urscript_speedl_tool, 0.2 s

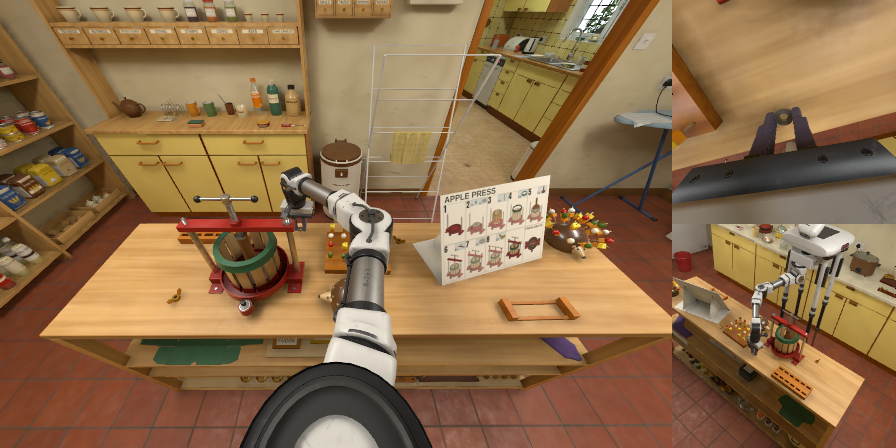R -141 625 627, -1 100 0, -100 -1 9, 23. Base. Head 0 44. Camera 667, 0 69 72, 100 0 0

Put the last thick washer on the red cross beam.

speedl(in_tool([0.024, 0.049, -0.196, 0.00, -0.01, -0.18]), a=5)
rq_move(254)
set_base([0.000, 0.000, 0.00])
set_head([0.00, 0.00])
